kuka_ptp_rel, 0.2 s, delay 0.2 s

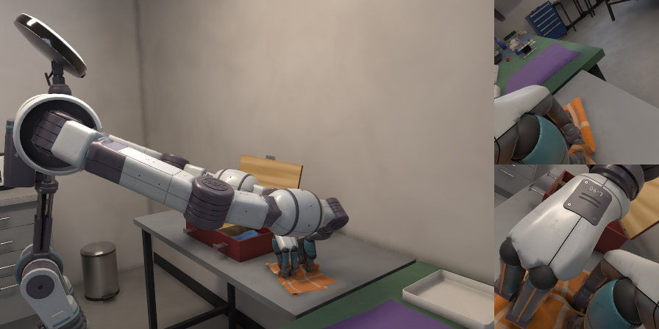R joints 68 44 -68 53 111 -73 -88, 750 -387 866, -1 1 -100, 10 99 1, 0, tips 22 50 151, 29 68 153, 6 67 152. L joints 73 -12 -83 43 92 -54 -51, 664 -377 864, 0 1 -100, 10 99 1, 0, tips 22 -49 151, 30 -68 153, 7 -68 153. Torso joints 560. Base. Camera -75 -1516 1493, 46 87 -18, 88 -47 -3

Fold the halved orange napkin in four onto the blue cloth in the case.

R: PTP_REL {A1 0.92, A2 1.16, A3 0.61, A4 2.91, A5 -0.55, A6 -0.82, A7 2.64}
L: PTP_REL {A1 1.37, A2 1.59, A3 0.61, A4 3.60, A5 -0.63, A6 -1.29, A7 2.71}
L: SET_index({index_x -0.5, index_y 1.3, index_z 0.4})
L: SET_middle({middle_x 0.4, middle_y 0.9, middle_z 0.1})
